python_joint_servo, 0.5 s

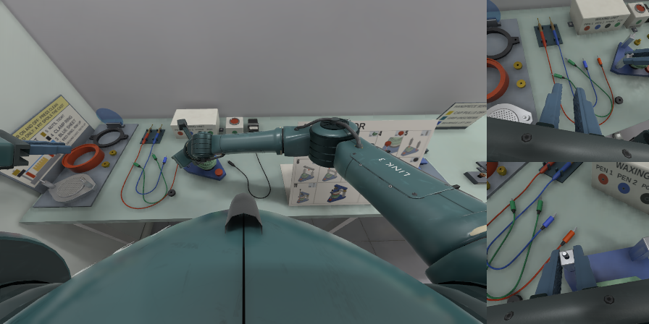R joints 73 -5 -100 74 -137 41 49, 493 221 84, 44 56 -70, 78 -62 0, 17. L joints -40 62 56 113 -87 68 -26, 392 474 232, 64 -29 -71, -42 -91 0, 17. Torso joints 462. Base. Head 0 52. Camera 104 0 542, 62 0 -79, 0 -100 0
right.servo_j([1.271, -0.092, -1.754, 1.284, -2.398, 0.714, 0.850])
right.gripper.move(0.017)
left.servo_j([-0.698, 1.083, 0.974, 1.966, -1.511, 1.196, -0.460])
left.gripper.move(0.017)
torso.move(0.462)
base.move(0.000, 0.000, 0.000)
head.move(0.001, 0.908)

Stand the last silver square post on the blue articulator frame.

right.servo_j([1.267, -0.116, -1.788, 1.230, -2.362, 0.682, 0.834])
right.gripper.move(0.008)
left.servo_j([-0.695, 1.091, 0.976, 1.961, -1.507, 1.199, -0.458])
torso.move(0.459)
